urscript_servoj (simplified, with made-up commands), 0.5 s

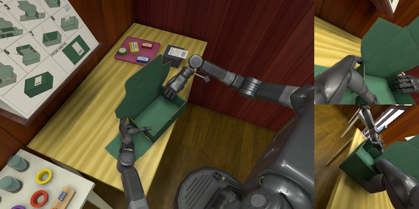R joints 48 22 -32 72 81 -79 -77, 546 -93 46, 19 21 -96, -10 97 20, 4, tips 15 40 123, 22 58 124, 5 59 124, -12 60 121, -27 61 110. L joints 35 45 -48 84 128 -18 7, 562 146 69, 11 -97 -23, -99 -13 8, 96, tips 18 31 114, 21 -108 123, 4 -106 125, -10 -41 66, -21 -39 59. Torso joints 288. Base. Camera 195 441 852, 38 -45 -81, -73 -68 4
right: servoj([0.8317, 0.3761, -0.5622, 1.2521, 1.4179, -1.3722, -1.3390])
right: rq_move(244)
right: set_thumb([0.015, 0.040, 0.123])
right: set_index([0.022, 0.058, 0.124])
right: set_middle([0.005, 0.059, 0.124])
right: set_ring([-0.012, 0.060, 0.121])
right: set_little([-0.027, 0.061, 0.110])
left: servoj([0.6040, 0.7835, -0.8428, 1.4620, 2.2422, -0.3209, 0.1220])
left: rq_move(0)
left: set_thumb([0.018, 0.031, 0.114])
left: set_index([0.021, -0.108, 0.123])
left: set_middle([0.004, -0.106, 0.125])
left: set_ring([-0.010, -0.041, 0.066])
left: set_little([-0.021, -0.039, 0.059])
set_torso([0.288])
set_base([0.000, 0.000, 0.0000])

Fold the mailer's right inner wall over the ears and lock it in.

right: servoj([0.8307, 0.3751, -0.5604, 1.2550, 1.4199, -1.3692, -1.3349])
right: rq_move(255)
right: set_thumb([0.018, 0.065, 0.111])
right: set_index([0.020, 0.047, 0.119])
right: set_middle([0.005, 0.054, 0.122])
right: set_ring([-0.013, 0.057, 0.120])
right: set_little([-0.027, 0.056, 0.108])
left: servoj([0.5763, 0.7625, -0.8119, 1.4490, 2.2454, -0.3330, 0.0722])
left: set_thumb([-0.006, 0.026, 0.112])
left: set_index([0.021, -0.109, 0.123])
left: set_ring([-0.010, -0.041, 0.067])
left: set_little([-0.021, -0.039, 0.058])
set_base([0.000, 0.000, 0.0002])
